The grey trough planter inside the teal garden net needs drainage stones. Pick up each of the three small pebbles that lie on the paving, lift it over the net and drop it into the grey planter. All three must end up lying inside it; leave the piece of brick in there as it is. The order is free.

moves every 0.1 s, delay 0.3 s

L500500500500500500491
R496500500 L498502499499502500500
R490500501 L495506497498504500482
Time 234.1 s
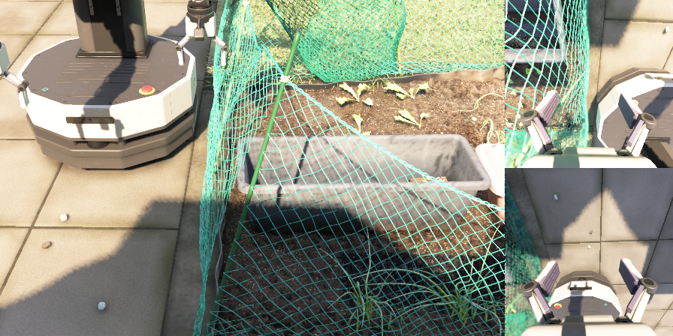C535 R368649521500600500400500502096e356549584 L470662599500600500400500502096e507539606

R483501501 L491510495498507500500
R480501501 L487513492497510500491
R481500501 L484516490497512500500
R484500501 L483519489497514501491
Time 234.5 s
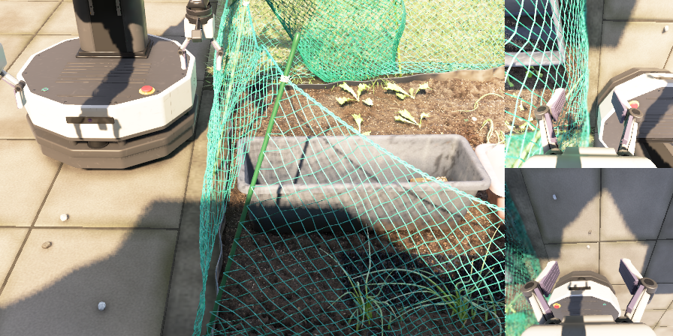C535 R364649521500600500400500502096e354548584 L468664598500600499400500507077e502539601

R490500501 L482522488497515501500
L482525487497515502491
L480528486496515502500
L478532484496516503500
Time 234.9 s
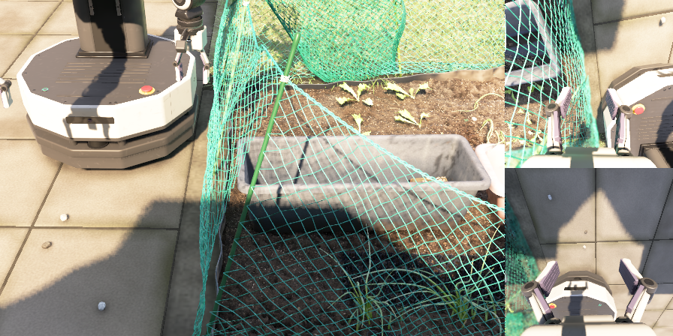C535 R358649521500600500400500502096e350547583 L462671593499600495403500526059e483542587

L474537483495517504500
L470541482495517504500
L465542482495516505500
L462542483495516506500
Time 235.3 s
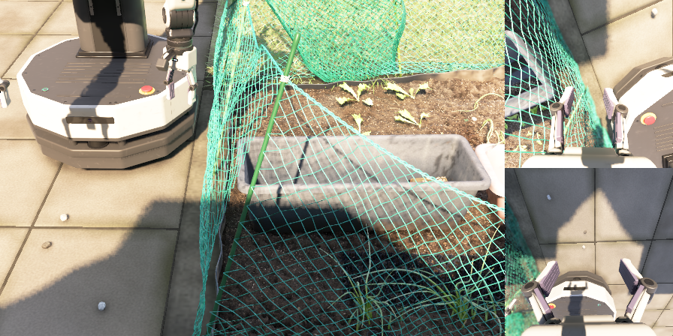C535 R358649521500600500400500502096e350547583 L453684587495599491411499547050e464554575

L460541484495515508500
L459539485495514508500
L458538485495513508500
L458537485495513508500
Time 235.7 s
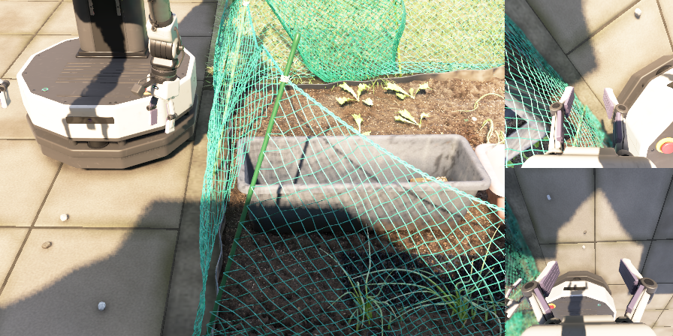C535 R358649521500600500400500502096e350547583 L438701580485598488424497565050e445572569

L457536485495513508500
L456535486495513508500
L455535487495512508500
L455535487495512508500
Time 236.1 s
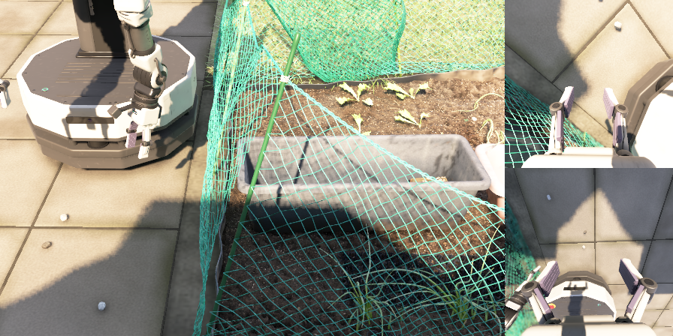C535 R358649521500600500400500502096e350547583 L421716575473595486438494578050e432587569

L455533488495512507500
L454533488494512507500
L454532489494512508500
L455531491494511508500
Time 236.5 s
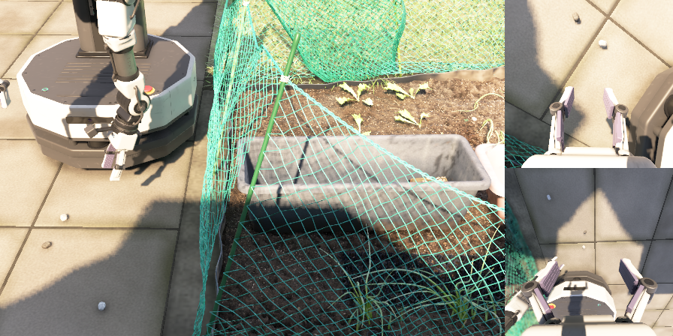C535 R358649521500600500400500502096e350547583 L402730570461591487453493588050e424603573

L458528492494510507500
L463524494494509506500
L471518495494507504500
L478514497495505503500
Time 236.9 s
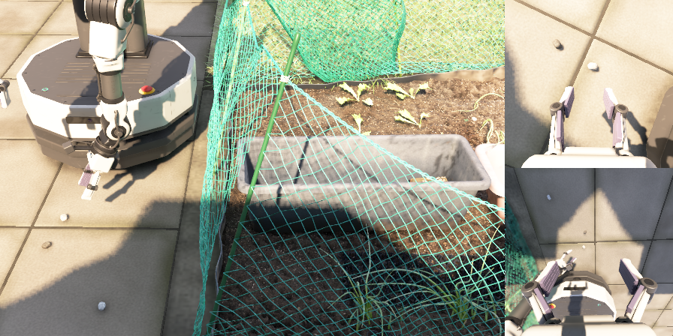C535 R358649521500600500400500502096e350547583 L384743567450586488469495595050e419619579

L486509498497503502500
hold
L500501498499500501500
L501500499
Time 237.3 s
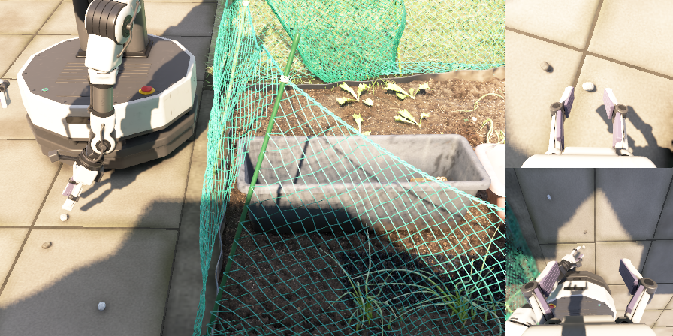C535 R358649521500600500400500502096e350547583 L374749566446583488477499597050e417628584

hold
L500500500
L499503500
L497510499500497500500
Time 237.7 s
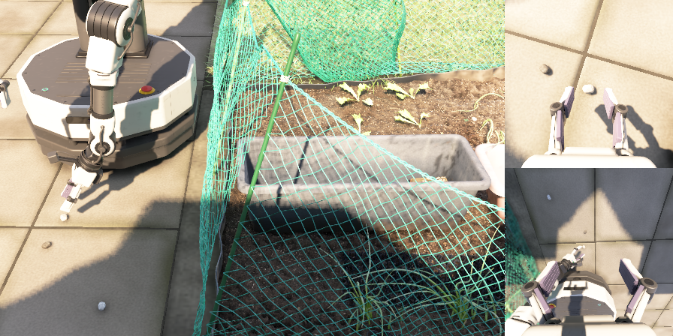C535 R358649521500600500400500502096e350547583 L374749565445582487477500597050e417628584

L494517497500495499500
L493521497500494499500
L493520498500494499500
L495517499500494499500
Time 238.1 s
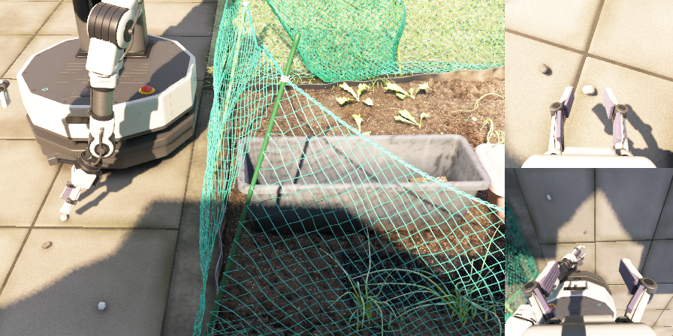C535 R358649521500600500400500502096e350547583 L372754565446583485473500596050e417632586

L497512498499495500500
L498508499499497500500
L499505500
L499502500500499500500
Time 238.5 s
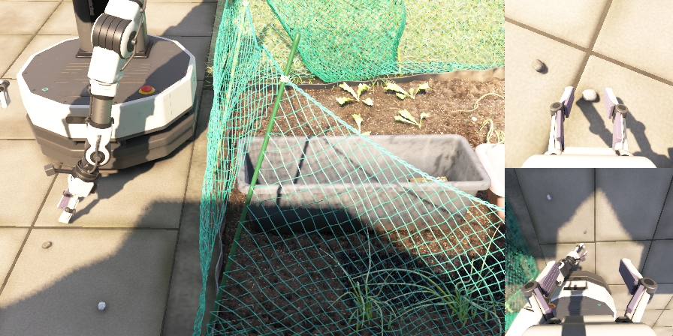C535 R358649521500600500400500502096e350547583 L370760564448583481466500594050e417640592

hold
hold
L500500500500500500460
L500500500500500500460
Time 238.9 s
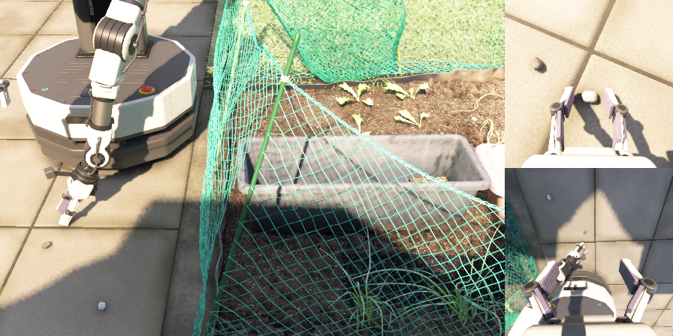C535 R358649521500600500400500502096e350547583 L370761564448583481465500594050e417642593

L500500500499500500460
L500500500499500500465
L500501500500500500500
hold
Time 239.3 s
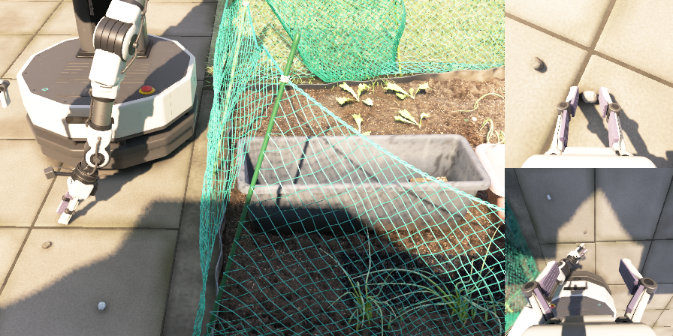C535 R358649521500600500400500502096e350547583 L370761564448583480465500594027e417642593

hold
hold
L507496499501500499500
L514490497502499498500
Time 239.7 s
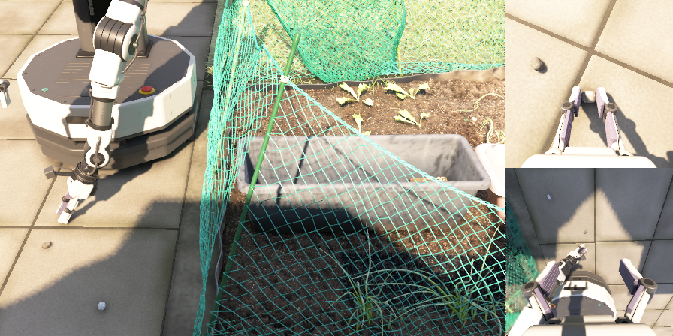C535 R358649521500600500400500502096e350547583 L370761564448583481465500594026e417642593

L523481495504498497500
L529475496506497496500
L535469495506496495500
L540464496506495494500
L543461497506495494500
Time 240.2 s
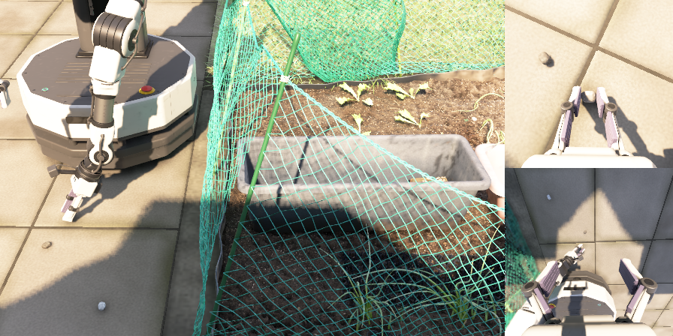C535 R358649521500600500400500502096e350547583 L377755562451585482463498593026e419632585

L543460499506495494500
L541460501506495494500
L541459501505495494500
L540459503505495494500
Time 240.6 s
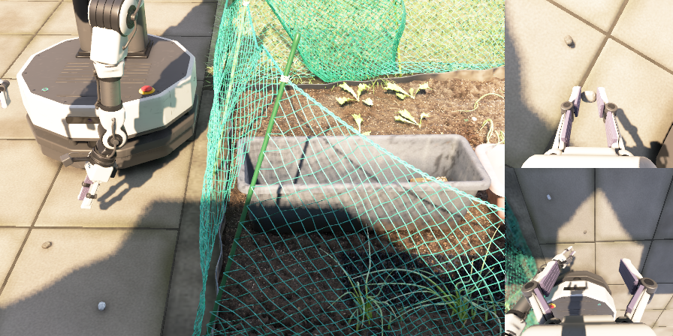C535 R358649521500600500400500502096e350547583 L393741561459590486456494590026e423612575

L541459504504494494500
L540458505504494493500
L539458505504494494500
L538457505503494494500
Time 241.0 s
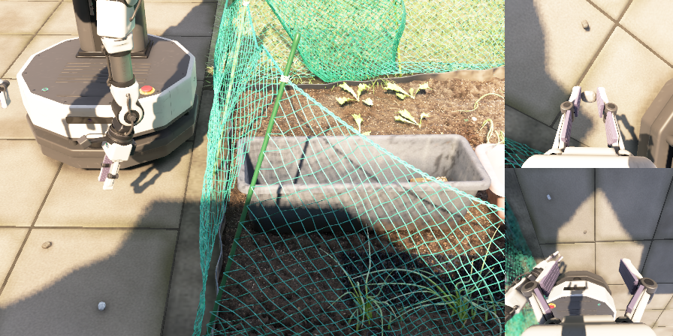C535 R358649521500600500400500502096e350547583 L409724561467594489449492586026e429593570

L538457506503494494500
L538456507503494493500
L537456507504494494500
L536455507504493494500
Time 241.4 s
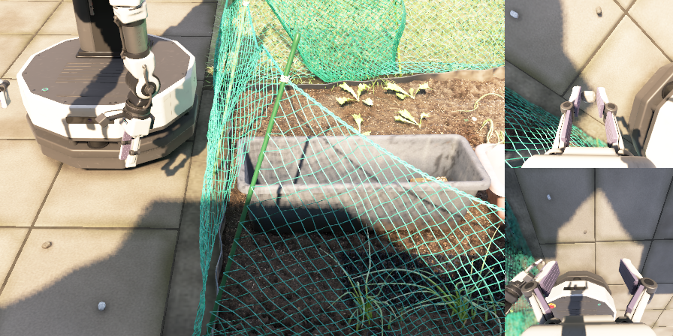C535 R358649521500600500400500502096e350547583 L427704563477597490440494580026e438573569

L535454507503493494500
L534453507503493493500
L533452507504493493500
L532453507504493494500
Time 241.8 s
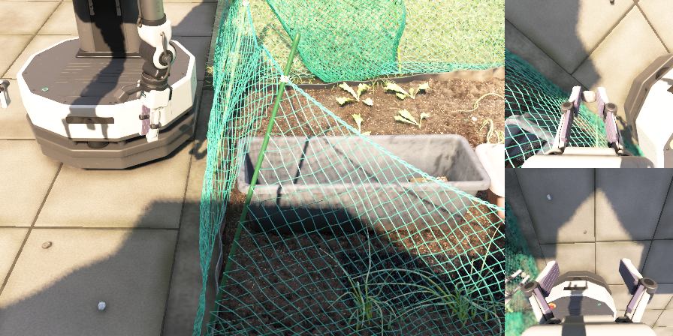C535 R358649521500600500400500502096e350547583 L440688565484598493433495574026e451554574

L532453507504493494500
L533453508504493495500
L532453509504494495500
L532452508505494495500
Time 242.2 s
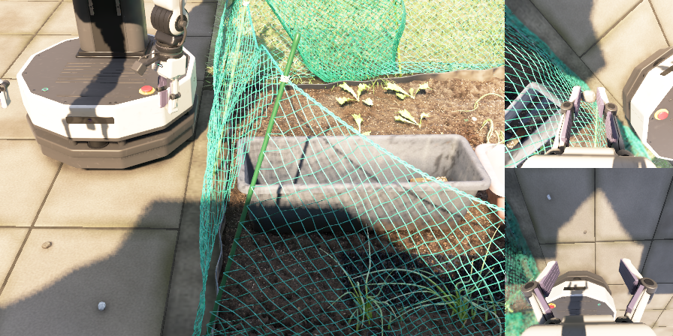C535 R358649521500600500400500502096e350547583 L453669567492600496426497567026e466535585

L533453507506493495500
L535454506506493496500
L537455505505493496500
L539457504505493496500
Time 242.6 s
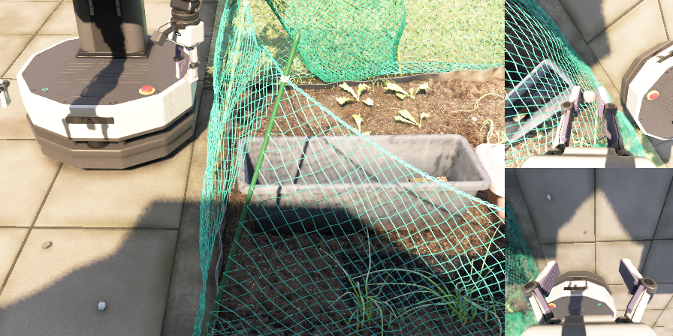C535 R358649521500600500400500502096e350547583 L466649570498600501420498560026e484523602

L542459503506493496500
R499501500 L545464503506493496500
L549469502506492496500
L553479501506491497500
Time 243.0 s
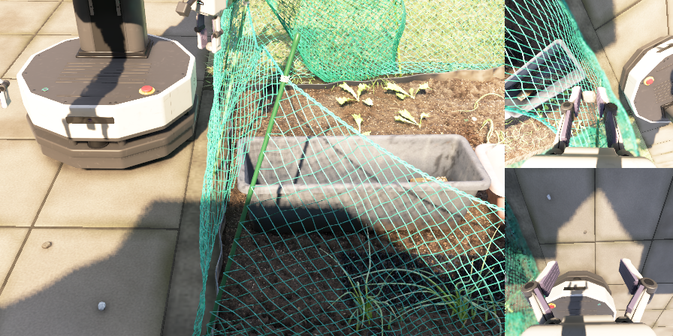C535 R358649521500600500400500502096e350547583 L483629572501600509414497551026e501520621

L555491499506490497500
L555507498506490497500
L553520496505490497500
L548533496504490498500
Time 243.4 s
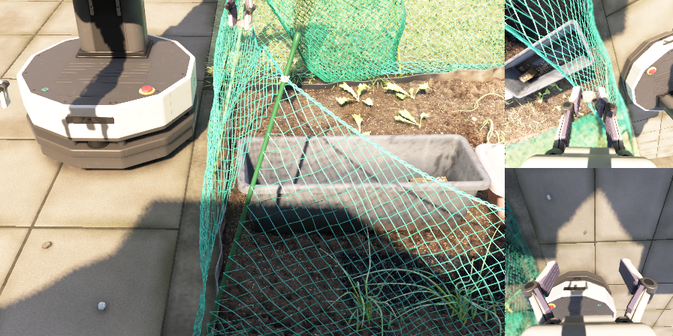C535 R358649521500600500400500502096e350547583 L501620573502599515409495542026e516528631

L541540495503490498500
L533547496502491497500
L526550496501492497500
L521554496500492498500
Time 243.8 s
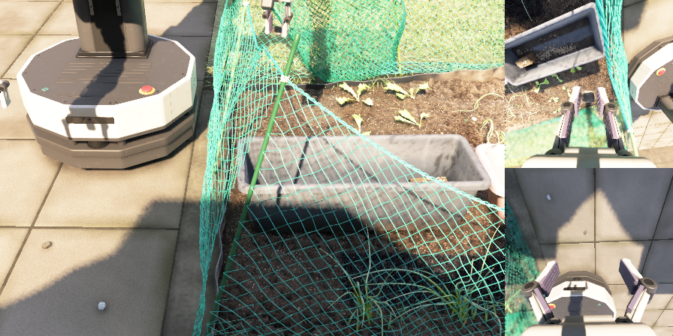C535 R358649521500600500400500502096e350547583 L523632571500597523404493527026e523541627

L516556496499492498500
L510557496498493498500
L506557497498493498500
L504558497498493498500
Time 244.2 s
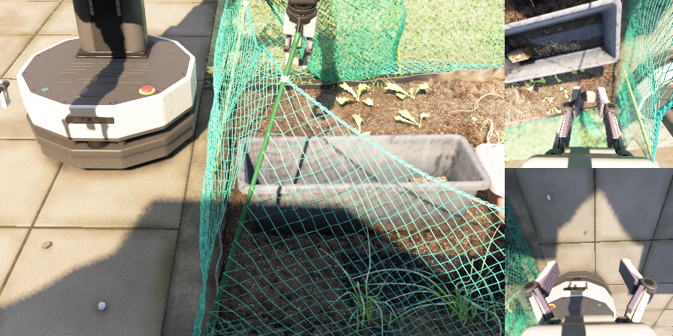C535 R358649521500600500400500502096e350547583 L531650569499597525402494517026e523551617

L502558498497493498500
L501554499497493497500
L500548500497494497500
L500540500497495497500
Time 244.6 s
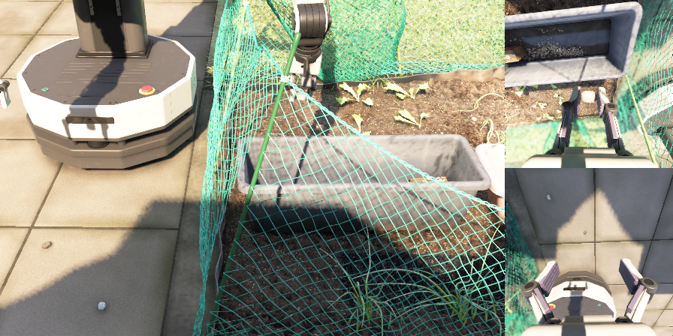C535 R358649521500600500400500502096e350547583 L533673568498597523400496507026e519564604

L500532501497496498500
L500522501498497498500
L500515501499498499523
hold
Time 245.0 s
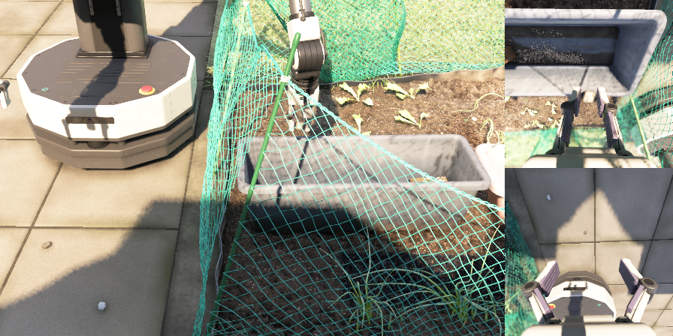C535 R358649521500600500400500502096e350547583 L533693568500598520400500498026e515574596

hold
L500500500
hold
hold
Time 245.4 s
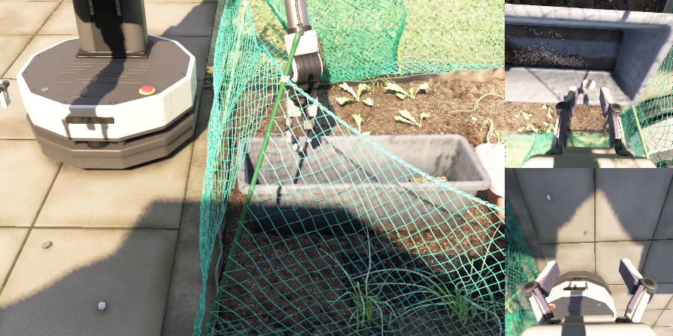C535 R358649521500600500400500502096e350547583 L533697568500598519400501497050e514577595

hold
hold
hold
L500489497
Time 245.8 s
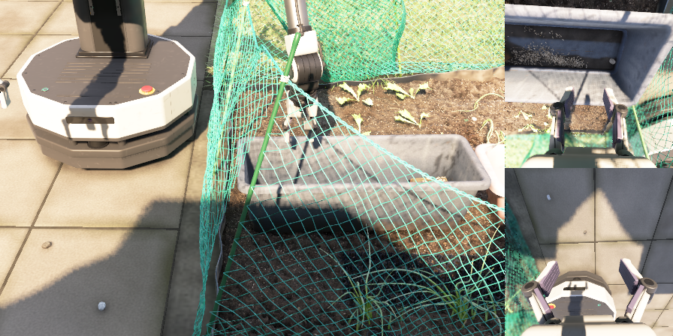C535 R358649521500600500400500502096e350547583 L533697568500598519400501497049e514578595

L500477494499500501500
L501464491498500502500
L502457489498500502500
L502450488498500502500
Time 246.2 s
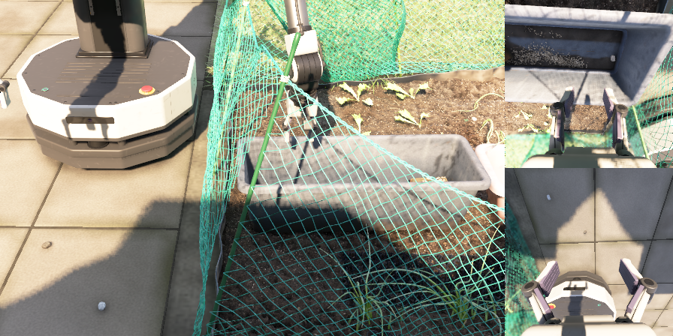C535 R358649521500600500400500502096e350547583 L533695567500598519400501497049e515574596

L502445488498501502500
L501442489498501502500
L500442489498500502500
L497443490497500502500
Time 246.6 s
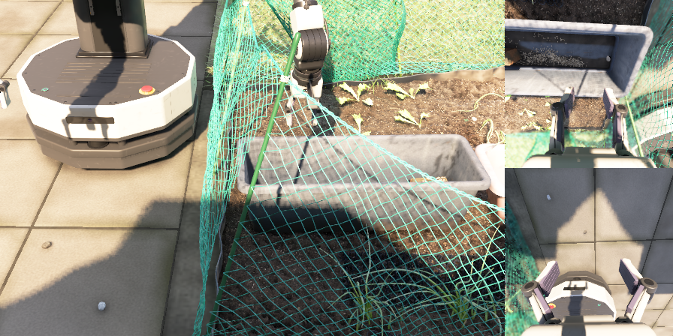C535 R358649521500600500400500502096e350547583 L534677562497599515400498497049e519562604

L495443491497500502500
L493442492497500502500
L490442492497500502500
L485443492496500502500
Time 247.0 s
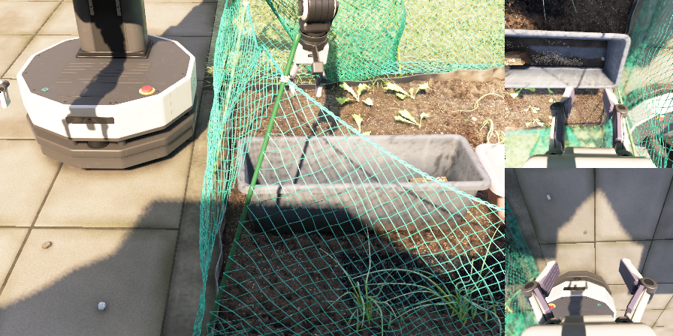C535 R358649521500600500400500502096e350547583 L533653558495599511400495498049e521551614

L480445492496500501500
L474449491495500501500
L467453489495500501500
L460460486494501502500
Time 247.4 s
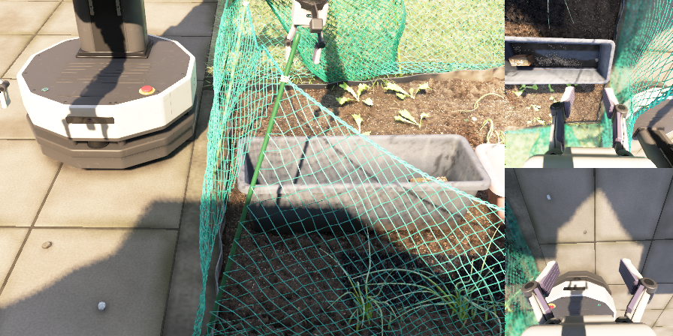C535 R358649521500600500400500502096e350547583 L529630554492600506400493498049e520540622

L454468484494501502500
L449480481494500501500
L446489480494500501500
L445500479494499502500
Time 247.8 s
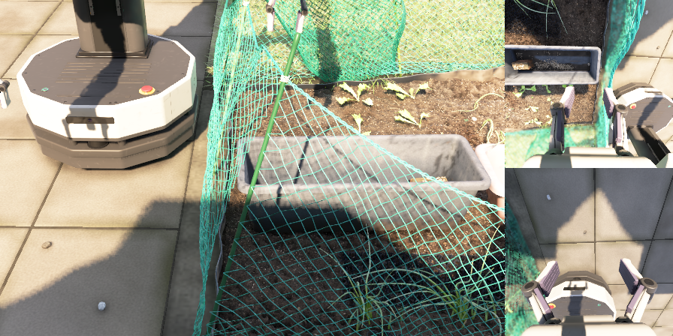C535 R358649521500600500400500502096e350547583 L515612549492600498400492499049e511528623

L446509478493499502500
L449518476493499502500
L452524474493499502500
L455530473492499501500
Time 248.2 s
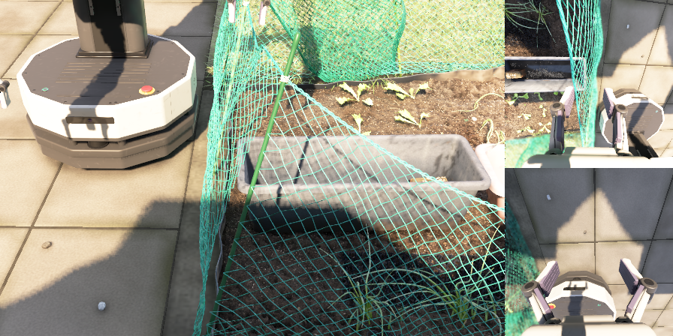C535 R358649521500600500400500502096e350547583 L494608541491599490400491499049e496519616

L460534472492499501500
R500500501 L463537472492499501500
L465540472491499500500
L467541473491499499500
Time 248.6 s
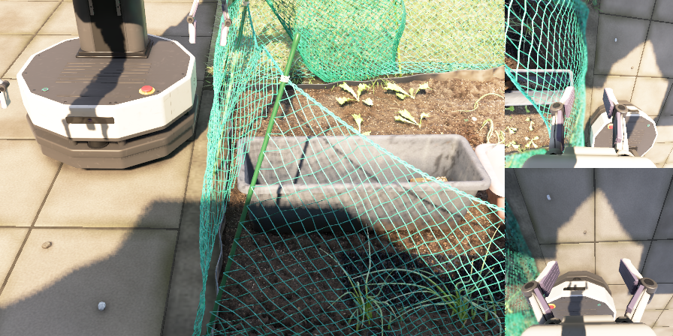C535 R357649521500600500400500502096e350547583 L475618530491598481400491499049e479520603

L468543473491498499500
L468544473491498499500
L468545474490498499500
L469544476490498499500
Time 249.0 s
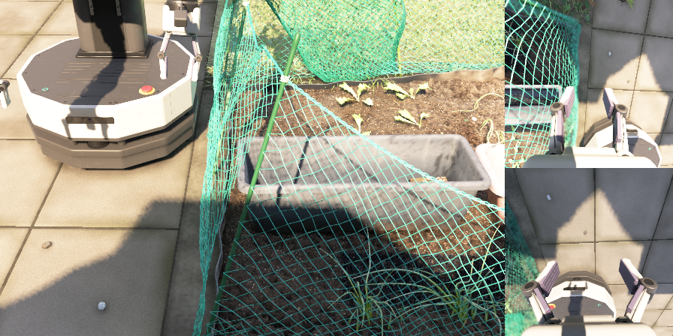C535 R358649521500600500400500502096e350547583 L461634519492595471400492498049e464528589

L468545477490497498500
L468545478490497498500
L467546478490497498500
L467546478489497497500
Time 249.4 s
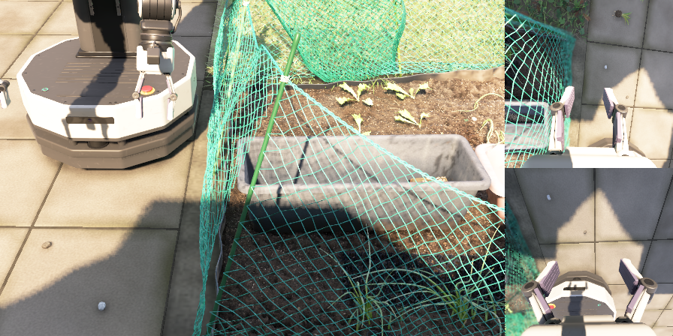C535 R358649521500600500400500502096e350547583 L447653507496591458400494495049e449542579

L466546478489497497500
L466545480489497497500
L466546482489497497500
L466546484488497497500
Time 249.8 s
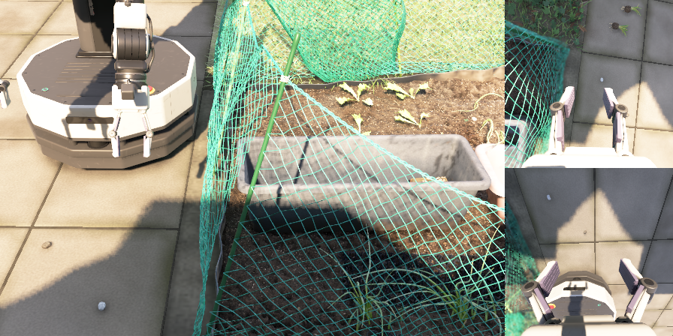C535 R358649521500600500400500502096e350547583 L435669500501585447400496492049e436561572

L467545486488497497500
L470539489489497497500
L474532492491497498500
L479526495493498499500
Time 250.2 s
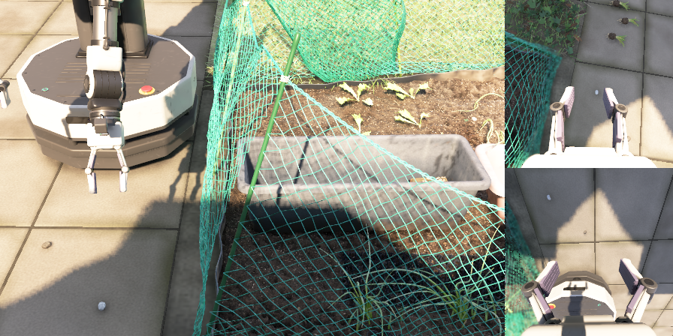C535 R358649521500600500400500502096e350547583 L420689492507575434401499488049e425583571

L485519497494498499500
L491512500
L496505501
hold
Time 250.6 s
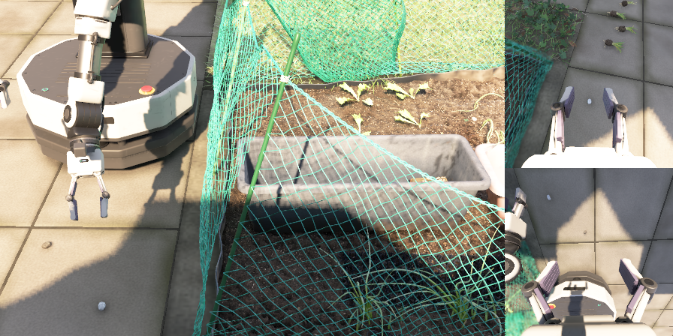C535 R358649521500600500400500502096e350547583 L412700490512568427401500484049e421600573

hold
hold
hold
R500501500 L500502501
R500505500e500506499 L500505501e500507500
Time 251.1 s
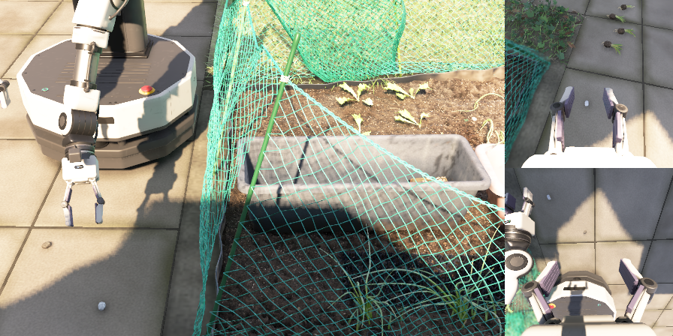C535 R357649521500600500400500502096e350547583 L411701490512567427401500484049e420602574

R500511501e500512500 L500511500e500512500
R500518501e500518500 L500517500e500518500
R500522501e500522499 L500522500e501523500
R500526500e499525498 L500526500e501528501
R500526500e499526498 L500526500e501528501
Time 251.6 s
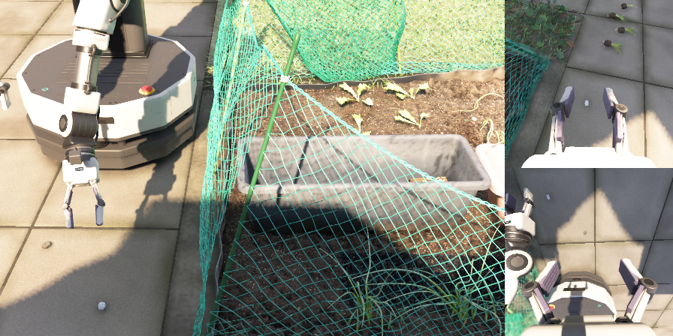C535 R357652521500600500400500502096e350551583 L411704490512567427401500484049e420606574

R500524500e500524499 L500523500e500524500
R500523501e500523499 L500522501e500524500
R500521501e500522499 L500522501e500522500
R500522501e500523500 L500522501e500523500
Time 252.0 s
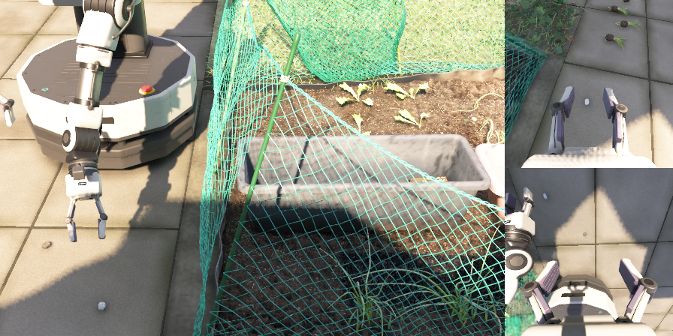C535 R357662521500600500400500502096e350561582 L411714490512567427401500484049e420617574

R500522500e500523500 L500522500e500523500
R500521500e500523500 L500521500e500522500
R500523500e500523499 L500523501e500524500
R500520501e500522500 L500520501e500521500
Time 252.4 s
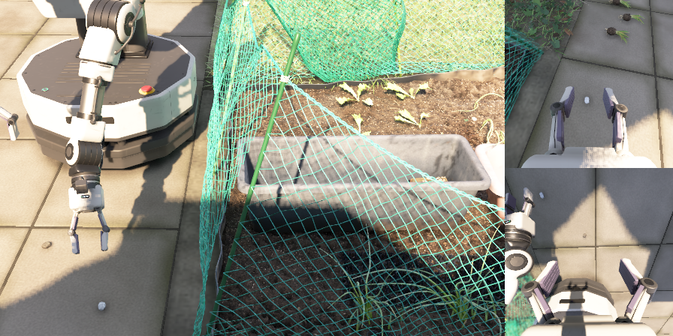C535 R357673521500600500400500502096e350570582 L411725490512567427401500484049e420626574

R500522501e500522500 L500522500e500523500
R500521500e500523500 L500521500e500523500
R500524500e500524499 L501524500e501524500
R500522500e500523499 L500522500e500523500
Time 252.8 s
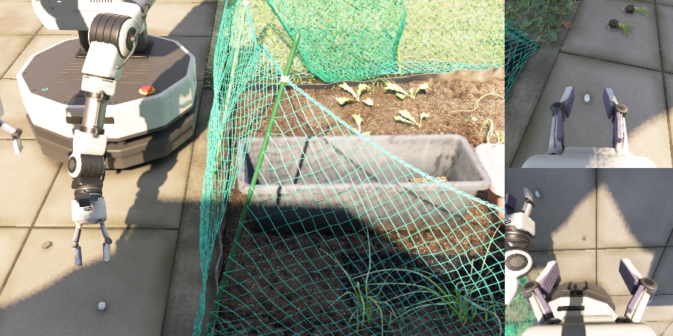C535 R357680521500600500400500502096e350578583 L411732490512567427401500484049e420634574

R500521501e500522500 L500521501e500521500
R500522501e500523500 L500521501e500522500
R500521500e500522500 L500521500e500521500
R500518500e500520501 L500517500e500518499
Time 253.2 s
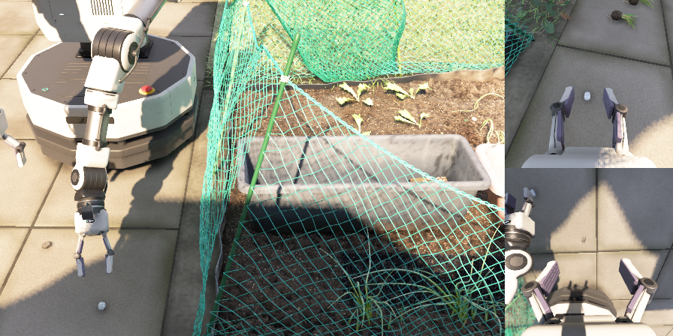C535 R358689521500600500400500502096e350588582 L411742490512567427401500484049e420644574

R500511500e500514501 L500511500e499511499
R500505501
hold
hold
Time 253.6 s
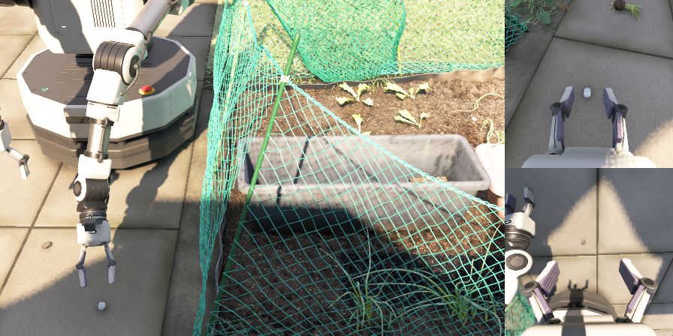C535 R357697521500600500400500502096e350595583 L411749490512567427401500484049e420650574

R500502500
hold
hold
L500507497
